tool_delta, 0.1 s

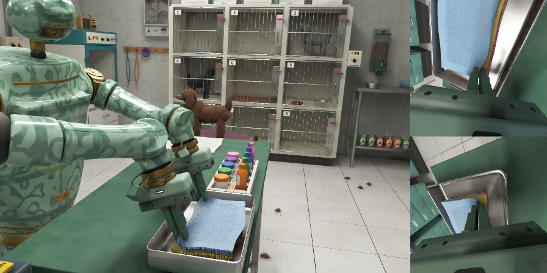R -40 380 683, 34 94 -8, -91 35 21, 5. L 3 379 874, 33 94 -9, -92 34 19, 5. Base. Camera 430, 1 24 97, 100 -3 0

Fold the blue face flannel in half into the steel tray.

R500500500500500500515 L500500500500500500515 B500500500
